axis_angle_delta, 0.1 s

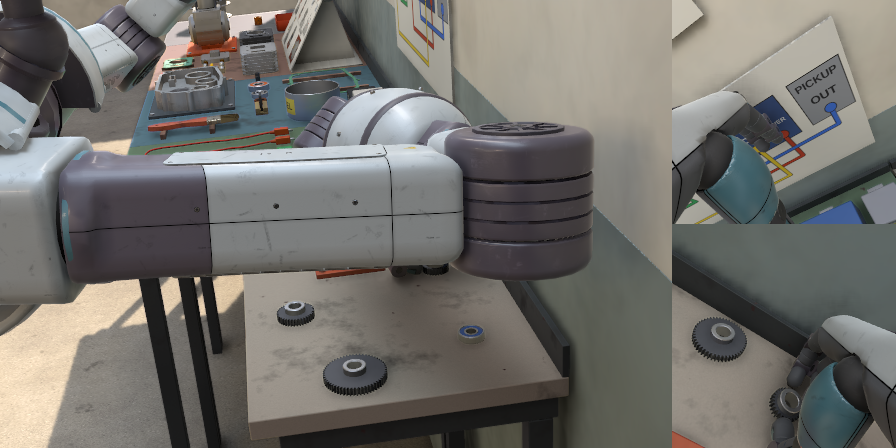R 616 161 -1, 4 4 -100, 100 -4 4, 23, tips 24 28 133, 25 89 135, 8 54 93. L 625 533 335, 0 0 -100, -100 0 0, 119, tips 21 13 152, 30 -130 154, 6 -130 154. Camera 343 -939 563, 12 91 -39, 98 -16 -9

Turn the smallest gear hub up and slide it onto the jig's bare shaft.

right position: 0.0 0.0 -0.1; rotation: -0.17 -0.97 -0.15 0.1; gripper: 2.1; thumb: 0.0 0.2 0.0; index: 0.0 -0.3 0.0; middle: 0.0 0.0 0.1
left position: 0.0 0.0 0.0
